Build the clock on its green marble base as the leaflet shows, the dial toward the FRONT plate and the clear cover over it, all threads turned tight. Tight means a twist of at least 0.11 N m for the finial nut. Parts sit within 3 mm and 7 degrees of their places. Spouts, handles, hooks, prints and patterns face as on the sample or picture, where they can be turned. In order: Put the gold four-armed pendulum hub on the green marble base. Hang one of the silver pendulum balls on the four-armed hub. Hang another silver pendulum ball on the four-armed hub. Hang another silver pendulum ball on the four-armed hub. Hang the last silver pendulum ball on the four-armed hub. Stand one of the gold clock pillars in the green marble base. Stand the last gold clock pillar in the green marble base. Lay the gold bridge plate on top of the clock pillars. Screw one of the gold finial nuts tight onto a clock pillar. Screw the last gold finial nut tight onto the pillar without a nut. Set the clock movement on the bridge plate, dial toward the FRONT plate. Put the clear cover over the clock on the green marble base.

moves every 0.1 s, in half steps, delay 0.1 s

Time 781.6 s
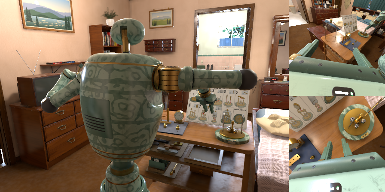C513 R594593539532590530570499429030e605531456 L416550598592526530528511405110e363571518

R389528533494462506500
R388528531494462506500
R390528530496462505500
R390526530496462505500e478514576
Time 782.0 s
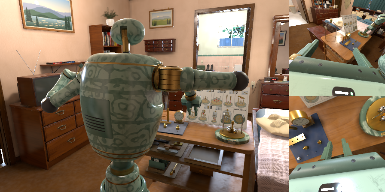C513 R571600546520592533587499450030e604534469 L416550598592526530528511405110e363571518

R388526531495462503500
R390526530495462503500
R390528530495462503500
R390526530494462501500
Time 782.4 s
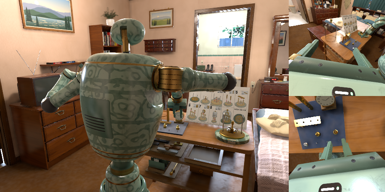C513 R548605553509594534597499475030e598538486 L416550598592526530528511405110e363571518

R389526528494462501500
R391526527494462501500
R393528528494464501500
R404534526496468500500
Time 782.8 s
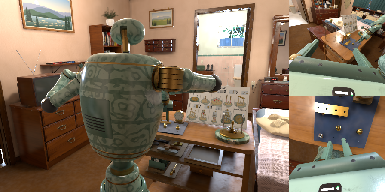C513 R526611559500595530600499503030e587542503 L416550598592526530528511405110e363571518

R422536525497474499500
R452532517498484501500
R477524512
R494514506
